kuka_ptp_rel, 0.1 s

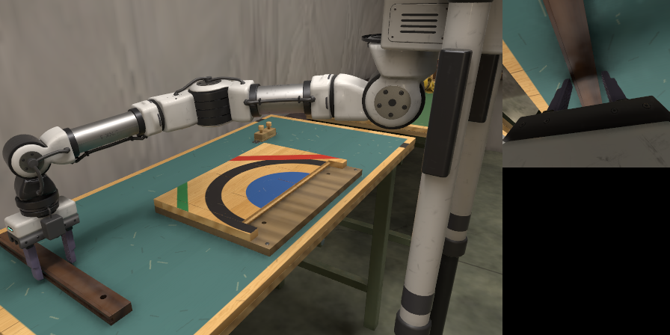R joints -16 86 -94 58 -91 84 -104, 708 468 21, 1 0 -100, -2 -100 0, 56. Torso joints 686. Base. Camera 3 766 488, 55 -74 -39, -81 -59 -3

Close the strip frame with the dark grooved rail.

PTP_REL {A1 0.15, A2 -0.04, A3 -0.04, A4 0.26, A5 -0.04, A6 -0.07, A7 0.12}
